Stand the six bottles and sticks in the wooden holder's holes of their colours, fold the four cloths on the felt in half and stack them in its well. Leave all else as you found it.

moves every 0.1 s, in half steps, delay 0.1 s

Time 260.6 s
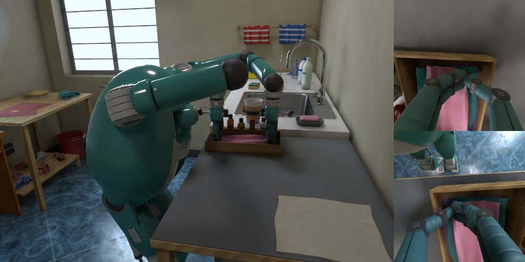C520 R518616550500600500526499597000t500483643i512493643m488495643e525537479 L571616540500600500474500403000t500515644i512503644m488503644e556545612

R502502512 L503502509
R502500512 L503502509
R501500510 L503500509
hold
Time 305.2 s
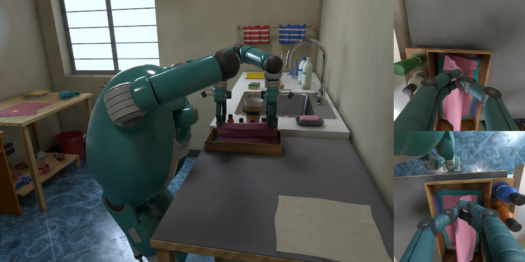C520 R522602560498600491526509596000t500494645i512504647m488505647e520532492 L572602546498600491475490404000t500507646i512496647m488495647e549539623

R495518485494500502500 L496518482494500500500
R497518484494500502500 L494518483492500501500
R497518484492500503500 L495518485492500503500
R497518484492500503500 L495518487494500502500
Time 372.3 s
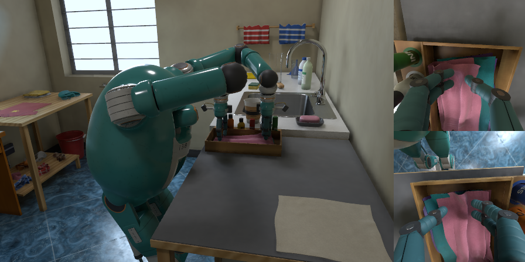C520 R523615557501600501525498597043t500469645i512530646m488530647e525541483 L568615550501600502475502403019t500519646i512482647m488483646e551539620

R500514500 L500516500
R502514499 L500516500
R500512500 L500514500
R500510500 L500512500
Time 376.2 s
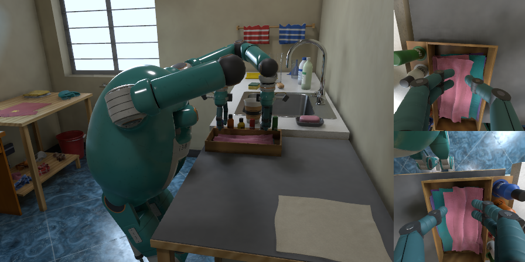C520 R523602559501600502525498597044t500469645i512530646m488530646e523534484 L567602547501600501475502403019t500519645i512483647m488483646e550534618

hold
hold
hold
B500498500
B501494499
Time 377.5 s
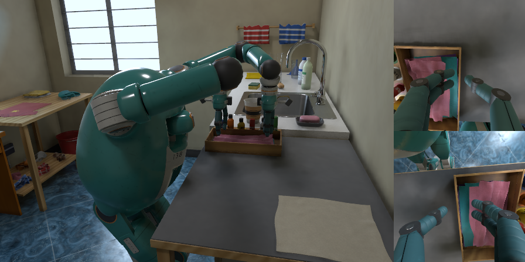C520 R520601536501600501529498596044t500469645i512530646m488530646e517534459 L564601523501600501471502404018t500518645i512483647m488483646e549534592

L500500500 B503469492
B503473493
B503478495
B502483496
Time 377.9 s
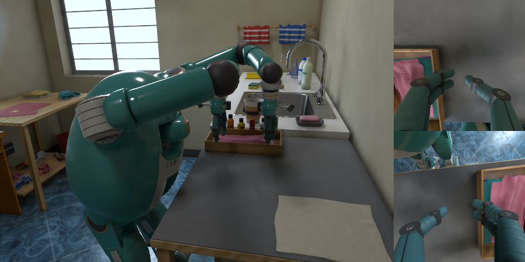C520 R517601521501600502531498595044t500469645i512530646m488530646e513534446 L561601507501600502469502405018t500518645i512483647m488483646e548534578

B501489497
B501495499
hold
hold
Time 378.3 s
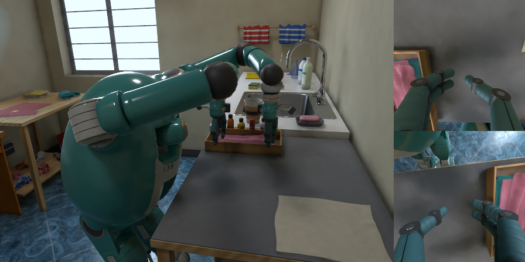C520 R516601516501600502531498595044t500469645i512530646m488530646e512534442 L560601502501600502469502405018t500518645i512483647m488483646e548534575

hold
hold
hold
hold
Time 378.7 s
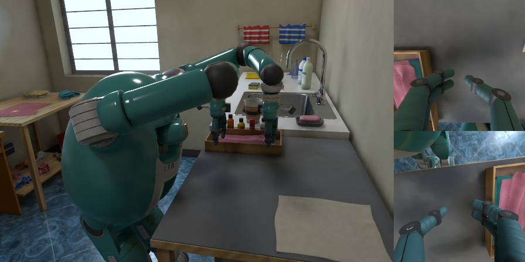C520 R517601517501600501531498595044t500469645i512530646m488530646e512534442 L560601503501600501469502405018t500518645i512483647m488483646e548534575

hold
R503500490500498500500t500497500i500503500m500503500 L504498494500498500500t500508500i500492500m500492500
R506498479500494500500 L508498487500494500500t500516500i500484500m500484500
R507496470500492500500 L511498482500492500500i500485500
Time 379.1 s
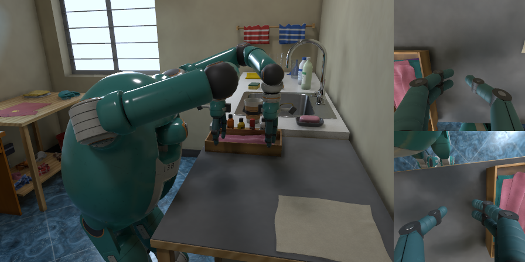C520 R517601515501600501530498595048t500467645i512532646m488532646e512534440 L561601501501600501471502404032t500525646i512477647m488476647e548534574

R508496468500492500500i500501500 L512496481500492500500
R511496464500490500500 L514496478500490500500
R510496461500490500500 L514496478500490500500m500499500
R510496456500488500500 L515496476500488500500
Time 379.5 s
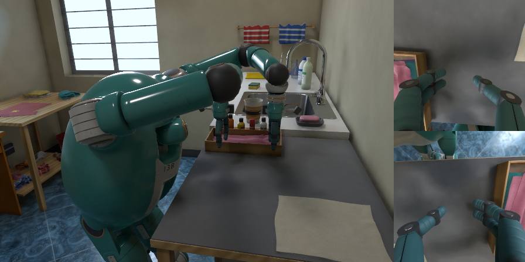C520 R519600507501600502523498597049t500466645i512533646m488533646e513534432 L564600497500600502477502403050t500534645i512467647m488467647e550534569

R512496454500486500500 L516496473499488498500
R515496451500486500500 L518496473499486498500
R516496448500486500500 L520496472500484500500
R515498444500484500500 L520496472500482500500
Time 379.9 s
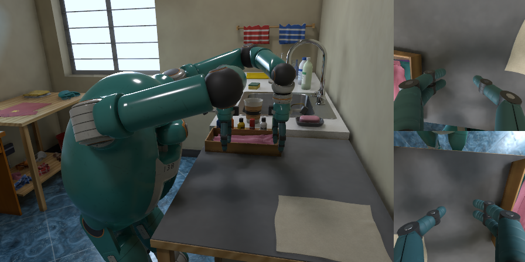C520 R522599496501600502512498599050t500466645i512533646m488533646e512535421 L568599491500600502488502401050t500534645i512467647m488467647e552534563

R518498441498482501500e490500446 L519498470500482500500
R519498438498480501500e488500447 L519498470500482500500
R519500438500480500500e487506443 L519500470499480498500
R518500437500478500500e484508442 L517500471499478498500
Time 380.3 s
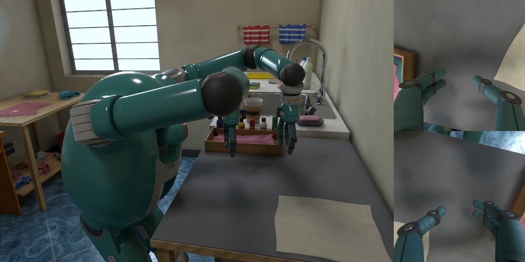C520 R526599482500600502497498600050t500466645i512533646m488533646e510536409 L572599484500600502503502400050t500534645i512467647m488467647e554535556

R520500434500476500500e482508443 L517500471500476500500
R521500432500476500500e479508446 L517500471500476500500
R523502431500476500500 L516500471500476500500
R525498432500474500500 L516496471499474498500
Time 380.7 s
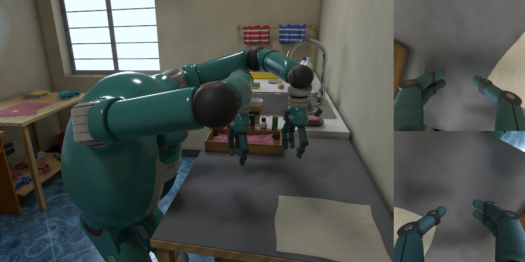C520 R531598467500600502479498598050t500466645i512533646m488533646e505538397 L576599478500600502521502402050t500534645i512467647m488467647e555535548

R527502430498472501500 L514502472500472500500
R528500429500472500500 L514500472500472500500
R529500431500472500500 L512500473499472498500
R531500430500472500500 L511500471499472498500
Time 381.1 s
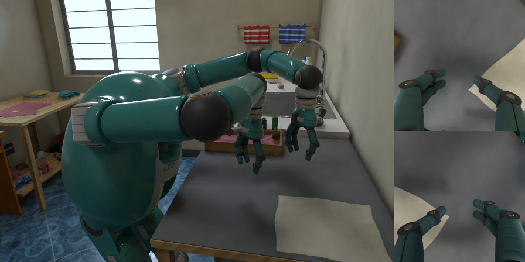C520 R537599452499600502459498591050t500466645i512533646m488533646e500541386 L579599471499600502542502409050t500534645i512467647m488467647e556535541

R532500432499472498500 L510500469500474500500
R532502432499472498500 L509502470500474500500
R534504433500472500500e481502477 L507504472499472498500
R535504435500472500500 L507504472499472498500
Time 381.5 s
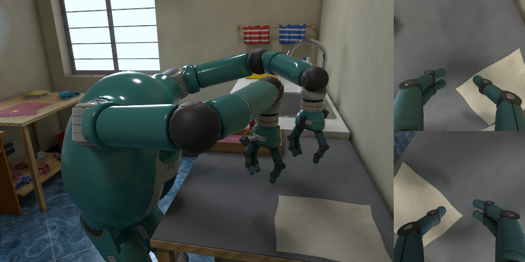C520 R544599436499600502440498580050t500466645i512533646m488533646e495543380 L580599465499600502560502420050t500534645i512467647m488467647e556536534

R535504437499472498500 L507504470500474500500
R536506439499474498500 L506506468500474500500
R535506441500474500500 L504506469500474500500
R535506441500474500500 L504506469499474498500
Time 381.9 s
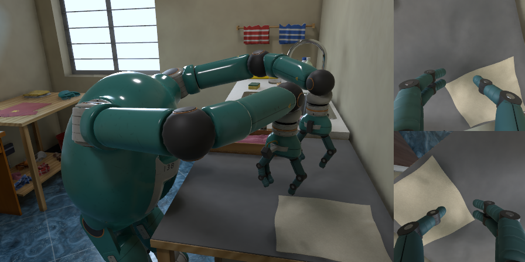C520 R551600423499600502425498567050t500466645i512533646m488533646e493545377 L582601458498600502575502433050t500534645i512467647m488467647e555537527

R536506445499476498500 L504506469499476498500
R535508448497478499500 L504506469498478501500
R532510451498478501500 L504508469498480501500
R532510453500480500500 L505510471500480500500
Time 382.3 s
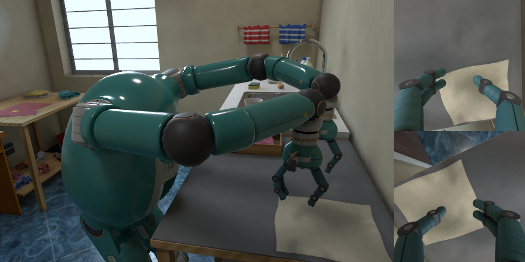C520 R559602411498600501415498553050t500466645i512533646m488533646e493547377 L583602451498600501585502447050t500534645i512467647m488467647e554539519

R532510457499482498500 L505510471500482500500
R529510461499482498500e507502508 L503510472500482500500
R527512463499482498500e510502509 L504512473499484498500
R528510465499484498500 L504512475499486498500
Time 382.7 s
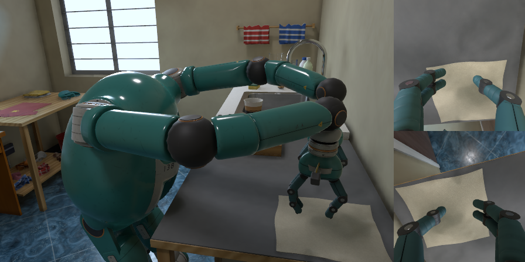C520 R565604402498600501408498540050t500466645i512533646m488533646e495548379 L583604445498600501591502460050t500534645i512467647m488467647e551541511

R525512468500486500500 L502510476500486500500
R522508471500488500500 L503508478500488500500
R519508475497490499500 L504508480500490500500
R516508478497492499500 L502508482500490500500
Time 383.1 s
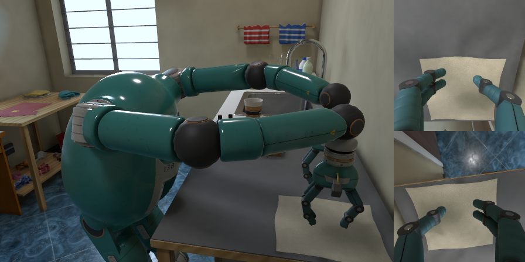C520 R570606395498600501405498531050t500466645i512533646m488533646e498550382 L584607440498600501595502468050t500534645i512467647m488467647e549544505

R512508481500492500500 L501506485500492500500
R507504489 L501504491
R503502497
L500500500499500498500
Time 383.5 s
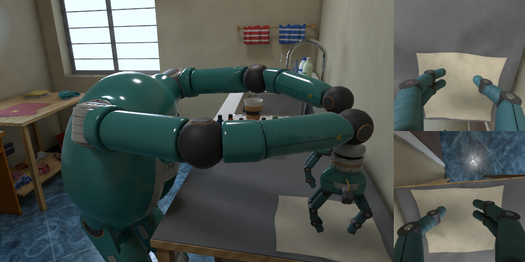C520 R572607393498600501404498528050t500466645i512533646m488533646e499551384 L584608438498600501596502472050t500534645i512467647m488467647e548545502

hold
hold
R500508500 L501510502
R501520502 L501520502
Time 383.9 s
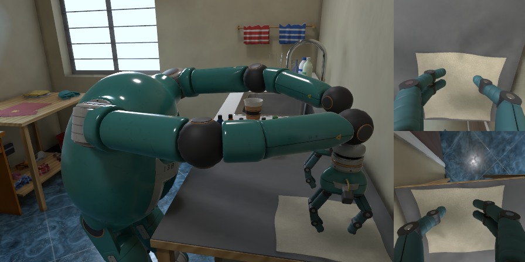C520 R572608393498600501404498528050t500466645i512533646m488533646e499551384 L584608438498600500596502472050t500534645i512467647m488467647e548545502

R501530504 L503530503
R501534504 L503536501
R501534502 L503538501500498500500
R501534502 L501536504
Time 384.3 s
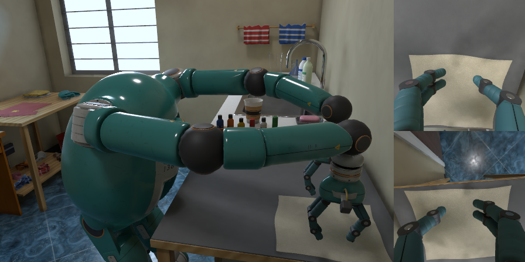C520 R572615393498600500404498528050t500466645i512533646m488533646e499555384 L585616439498600501596502473050t500534645i512467647m488467647e548549503

R501530504500498500500 L503530503
R501524504 L503524501
R500516500 L500516500
R499510498 L500510500
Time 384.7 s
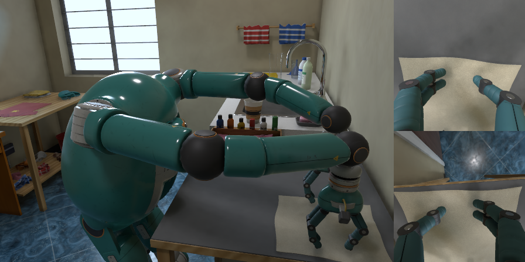C520 R572621394498600500404498527050t500466645i512533646m488533646e500558384 L585621439498600501596502473050t500534645i512467647m488467647e549552502

R500506500 L500506500
R500508500 L500508500
R500508500 L500508500
R500506500 L500506500
